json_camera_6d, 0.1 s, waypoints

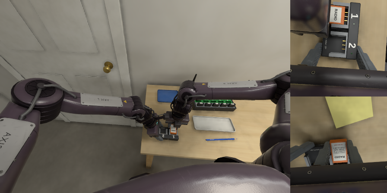R 160 169 683, 0 62 79, 100 8 -5, 34. L 88 201 673, 47 59 66, -9 78 -62, 69. Base. Camera 670, 0 -63 -78
{"right": {"position": [0.160, 0.169, 0.683], "rotation": [0.094, -0.782, 0.616, 0.996, 0.076, -0.055], "gripper": 0.034}, "left": {"position": [0.088, 0.201, 0.673], "rotation": [0.879, -0.231, -0.418, -0.092, 0.776, -0.624], "gripper": 0.069}, "base": [0.000, 0.000, 0.000]}

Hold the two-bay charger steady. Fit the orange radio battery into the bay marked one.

{"right": {"position": [0.158, 0.177, 0.677], "rotation": [0.085, -0.785, 0.613, 0.996, 0.066, -0.053], "gripper": 0.024}, "left": {"position": [0.087, 0.198, 0.675], "rotation": [0.881, -0.246, -0.404, -0.065, 0.783, -0.619], "gripper": 0.060}, "base": [0.000, 0.000, 0.000]}
